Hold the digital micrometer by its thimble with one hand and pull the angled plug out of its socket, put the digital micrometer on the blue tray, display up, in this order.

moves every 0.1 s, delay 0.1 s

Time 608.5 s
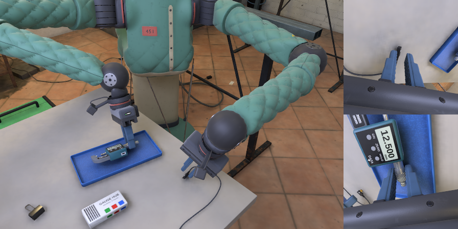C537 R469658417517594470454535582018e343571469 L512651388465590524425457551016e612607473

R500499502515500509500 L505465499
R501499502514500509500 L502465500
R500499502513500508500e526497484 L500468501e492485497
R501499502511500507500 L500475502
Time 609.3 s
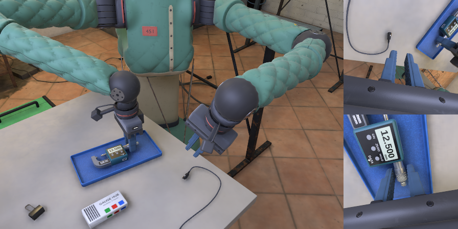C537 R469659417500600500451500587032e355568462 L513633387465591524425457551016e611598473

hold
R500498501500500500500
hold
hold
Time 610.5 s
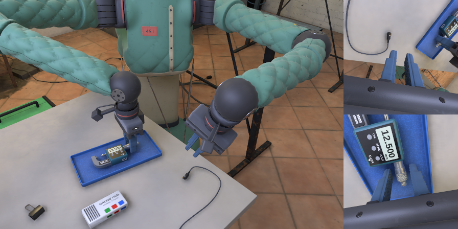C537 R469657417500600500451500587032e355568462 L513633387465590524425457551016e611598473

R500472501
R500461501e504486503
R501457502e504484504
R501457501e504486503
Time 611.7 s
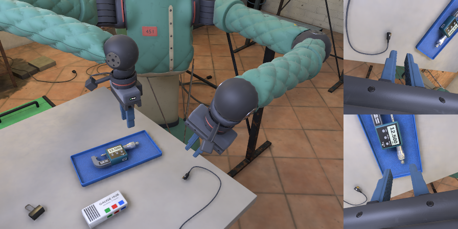C537 R468634417500600500451500587032e354558467 L513633387465590524425457551016e611598473

hold
hold
hold
hold
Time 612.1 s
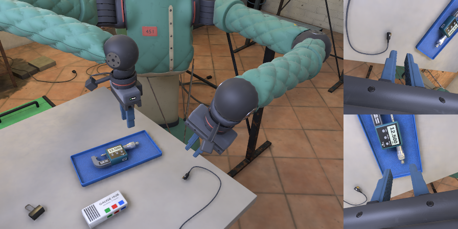C537 R468634417500600500451500587032e354558467 L513633387465590524425457551016e611598473

done
